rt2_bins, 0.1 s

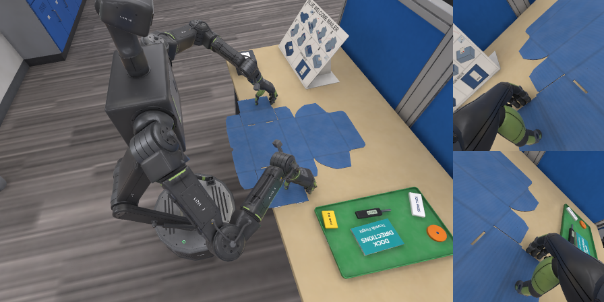R 477 -239 799, -11 -1 -99, 99 -1 -11, 60, tips 15 9 125, 21 84 125, 4 84 125, -12 85 122, -27 83 111. L 485 238 799, -12 0 -99, -99 2 12, 59, tips 15 -9 125, 21 -83 125, 4 -84 125, -12 -85 122, -27 -87 109. Base. Camera 190 -638 1664, 5 59 -81, 98 -18 -7

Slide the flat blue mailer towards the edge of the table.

0 123 128 128 128 128 129 97 128 128 128 128 128 128 128 128 128 128 128 128 128 128 128 122 128 128 128 128 128 97 128 128 128 128 128 128 128 128 128 128 128 128 128 128 128 128 128 128
